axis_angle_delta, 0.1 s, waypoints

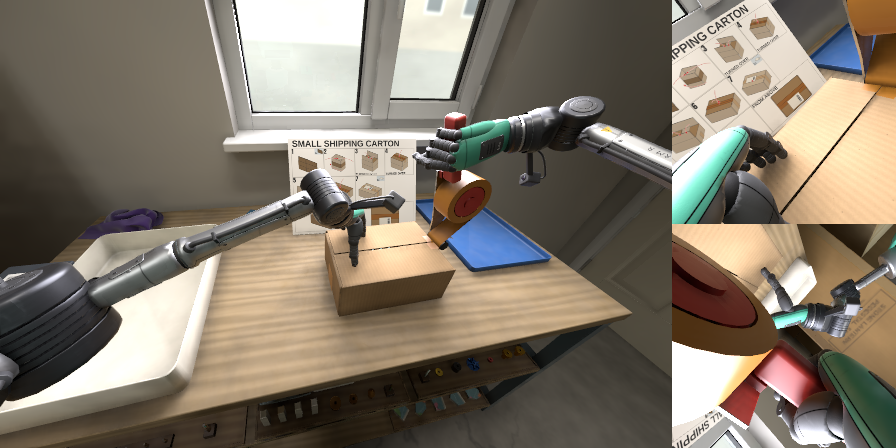R 596 -305 324, 89 44 -13, -46 82 -33, 0, tips 23 63 107, 22 67 126, 5 29 81, -9 28 74, -17 29 82. L 545 -165 120, -4 -20 -98, -91 40 -4, 83, tips 14 3 125, 21 -92 126, 3 -96 125, -12 -97 122, -27 -95 107. Base. Head -12 26. Camera 174 -20 469, 78 -19 -59, -21 -98 4

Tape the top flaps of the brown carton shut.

right position: 0.2 3.5 0.2; rotation: 0.91 0.34 -0.23 2.4; thumb: 0.2 1.5 -1.0; index: -0.1 -0.8 -0.2; middle: 0.1 0.0 -0.3; ring: 0.0 -0.1 -0.6; little: 0.5 -0.5 -0.8
left position: 0.0 0.0 -1.3; rotation: -0.51 0.47 0.72 0.3; gripper: 6.5; thumb: 0.1 -0.8 0.1; index: 0.0 0.0 0.0; middle: 0.0 0.3 0.1; ring: 0.0 0.0 0.0; little: -0.1 -0.2 -0.1
base: 0.0 0.0 0.0
